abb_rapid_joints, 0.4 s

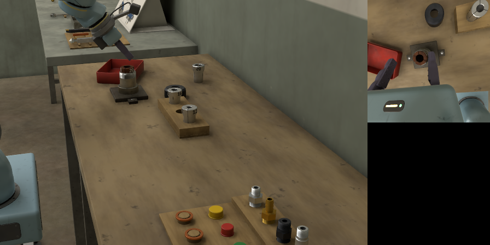R joints -9 1 25 127 -56 33 -117, 449 178 122, 61 -1 -79, 0 -100 1, 72. Torso joints 386. Camera 202 -1179 489, 26 89 -38, 96 -28 -1
MoveAbsJ [-9.1,1.2,24.8,126.5,-56.1,33.1,-117.2], vmax, fine, tool0;
g_MoveTo 71.9;
Set_torso [385.8];

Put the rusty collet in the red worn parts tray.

MoveAbsJ [-11.3,4.4,24.9,129.1,-67.8,31.8,-103.2], vmax, fine, tool0;
g_MoveTo 48.0;
